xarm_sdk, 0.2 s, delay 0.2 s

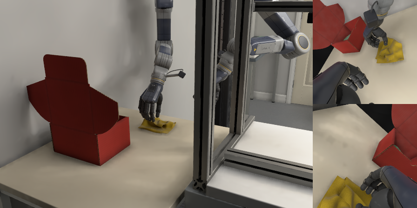R 414 -76 54, -4 -1 -100, 100 1 -4, 28, tips 15 26 124, 21 69 125, 4 69 125, -12 67 122, -28 69 109. L 365 133 133, 0 0 -100, -67 74 0, 39, tips 15 -20 124, 21 -74 125, 4 -74 125, -13 -75 122, -28 -76 109. Base. Camera 1452 559 549, -81 -49 -34, -51 86 -3
right.set_servo_cartesian([413.6, -75.9, 53.6, -177.5, 0.3, 90.5])
right.set_gripper_position(245)
right.move_thumb(15.1, 26.4, 123.9)
right.move_index(21.2, 69.1, 125.1)
right.move_middle(4.0, 69.1, 125.3)
right.move_ring(-12.4, 67.3, 122.1)
right.move_little(-27.7, 69.4, 109.3)
left.set_servo_cartesian([364.8, 133.2, 133.1, 179.9, 0.0, -137.9])
left.set_gripper_position(348)
left.move_thumb(14.8, -19.8, 124.1)
left.move_index(21.2, -74.1, 125.5)
left.move_middle(3.9, -74.0, 125.5)
left.move_ring(-12.7, -75.2, 121.9)
left.move_little(-28.0, -76.5, 109.2)
base.move(0.0, 0.0, 0.0)

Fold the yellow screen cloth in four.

right.set_servo_cartesian([425.2, -79.8, 52.5, -176.4, 0.2, 90.5])
right.set_gripper_position(187)
right.move_thumb(15.0, 29.6, 123.5)
right.move_index(21.2, 65.2, 124.6)
right.move_middle(4.0, 65.8, 124.8)
right.move_ring(-12.4, 64.8, 122.1)
right.move_little(-27.7, 65.9, 109.3)
left.set_servo_cartesian([365.0, 133.2, 133.0, 179.8, 0.0, -137.9])
left.set_gripper_position(345)
left.move_thumb(15.0, -20.2, 124.2)
left.move_index(21.2, -73.3, 125.4)
left.move_middle(4.0, -74.1, 125.4)
left.move_ring(-12.6, -75.3, 121.8)
left.move_little(-28.0, -76.6, 109.2)
base.move(-0.2, 0.0, 0.0)
